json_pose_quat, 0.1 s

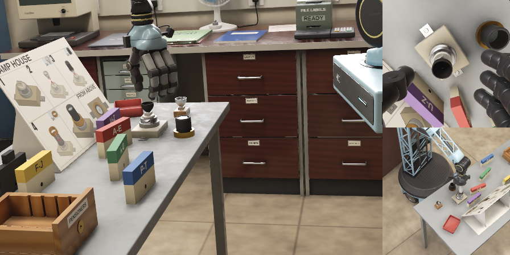R 626 -384 933, 0 0 -100, -62 79 0, 87, tips 0 -54 176, 30 52 178, 0 56 178, -30 52 178. Camera 493 1342 1337, 1 -96 -29, -100 1 -8
{"arm": {"position": [0.626, -0.384, 0.933], "rotation": [0.002, 0.326, -0.945, -0.002], "gripper": 0.087, "thumb": [0.000, -0.054, 0.176], "index": [0.030, 0.052, 0.178], "middle": [0.000, 0.056, 0.178], "ring": [-0.030, 0.052, 0.178]}}

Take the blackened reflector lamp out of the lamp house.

{"arm": {"position": [0.637, -0.389, 0.929], "rotation": [0.001, 0.343, -0.939, 0.001], "gripper": 0.085, "thumb": [0.000, -0.055, 0.176], "index": [0.030, 0.053, 0.178], "middle": [0.000, 0.054, 0.178], "ring": [-0.030, 0.053, 0.178]}}
